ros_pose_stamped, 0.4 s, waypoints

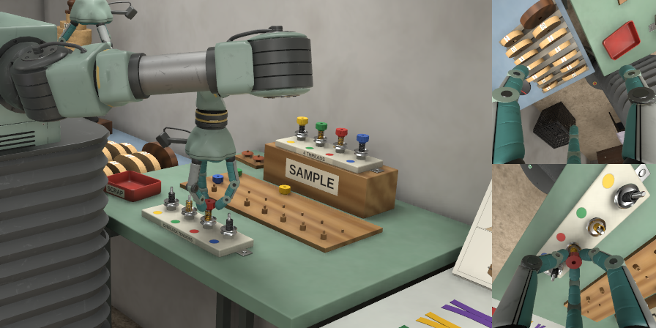R 346 -249 70, 0 1 -100, 98 19 0, 21, tips 0 -18 147, 16 9 147, -16 10 147. L 382 231 260, 0 0 -100, 0 -100 0, 142, tips 0 82 147, 71 -41 147, -71 -41 147. Base. Camera -493 -1268 559, 64 70 -30, 75 -66 4
right_pose: {position: {x: 0.3464, y: -0.2492, z: 0.0695}, orientation: {x: -0.638, y: -0.770, z: -0.002, w: 0.002}}
right_gripper: {position: 0.0211}
right_thumb: {thumb_x: 0.0000, thumb_y: -0.0181, thumb_z: 0.1472}
right_index: {index_x: 0.0161, index_y: 0.0089, index_z: 0.1474}
right_middle: {middle_x: -0.0160, middle_y: 0.0104, middle_z: 0.1468}
left_pose: {position: {x: 0.3817, y: 0.2308, z: 0.2604}, orientation: {x: -1.000, y: -0.001, z: 0.001, w: 0.000}}
left_gripper: {position: 0.1421}
left_thumb: {thumb_x: 0.0000, thumb_y: 0.0820, thumb_z: 0.1466}
left_index: {index_x: 0.0711, index_y: -0.0410, index_z: 0.1465}
left_middle: {middle_x: -0.0711, middle_y: -0.0410, middle_z: 0.1465}
base: {forward: 0.0000, left: 0.0000, turn_left: 0.000}

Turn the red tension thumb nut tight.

right_pose: {position: {x: 0.3465, y: -0.2499, z: 0.0682}, orientation: {x: -0.936, y: -0.352, z: -0.002, w: 0.001}}
right_gripper: {position: 0.0025}
right_thumb: {thumb_x: 0.0000, thumb_y: 0.0053, thumb_z: 0.1334}
right_index: {index_x: -0.0125, index_y: -0.0076, index_z: 0.1266}
right_middle: {middle_x: 0.0105, middle_y: -0.0073, middle_z: 0.1268}
left_pose: {position: {x: 0.3818, y: 0.2312, z: 0.2603}, orientation: {x: -1.000, y: -0.001, z: 0.001, w: 0.000}}
base: {forward: 0.0001, left: -0.0003, turn_left: 0.000}
